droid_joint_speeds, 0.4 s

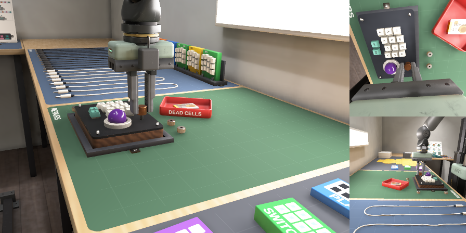R joints 59 30 -12 113 10 38 102, 213 -437 56, 0 0 -100, 2 -100 0, 18. Torso joints 482. Base. Camera -315 -247 235, 84 -42 -34, -43 -90 3

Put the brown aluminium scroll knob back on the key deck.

[0.00, 0.02, 0.00, 0.00, 0.01, -0.02, -0.01, 1.00, 0.000, 0.000, 0.000, 0.000]
